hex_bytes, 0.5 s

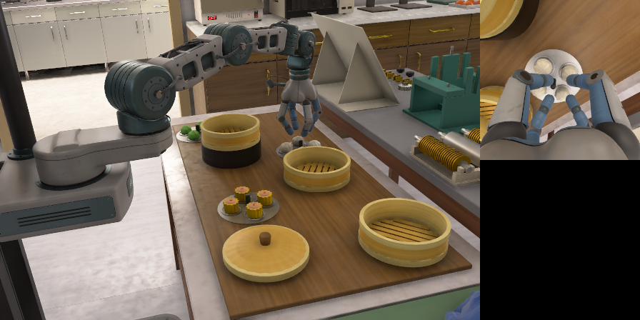R 157 513 1333, 1 100 1, 95 -1 31, 40, tips 0 -30 157, 29 0 157, 0 30 157, -29 0 157. Base. Camera 1306, -2 42 91, 100 5 0

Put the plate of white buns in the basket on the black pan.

7737CF8508117FA365BF7800800800800800800800800800800800800800800800
